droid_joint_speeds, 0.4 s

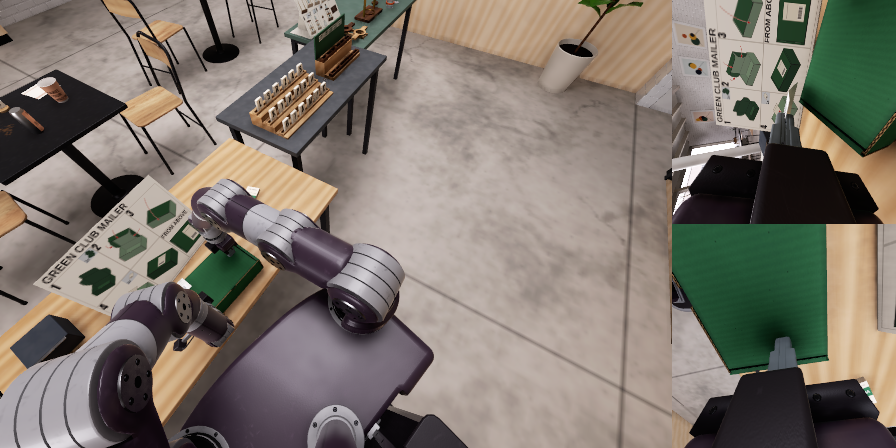R joints -13 94 -12 63 0 35 -86, 551 -76 867, -1 0 -100, 99 17 -1, 0. L joints -28 45 79 58 38 -66 -89, 483 111 942, 88 18 -43, -42 -8 -90, 0. Torso joints 893. Base. Camera -8 -48 1753, 36 -36 -86, -71 -71 0

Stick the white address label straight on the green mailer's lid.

[0.00, 0.07, -0.01, -0.09, 0.00, 0.03, 0.00, 0.99, -0.62, 0.28, -0.42, -0.19, 0.74, 0.21, -0.29, 1.00, -0.001, 0.000, 0.000, 0.000]
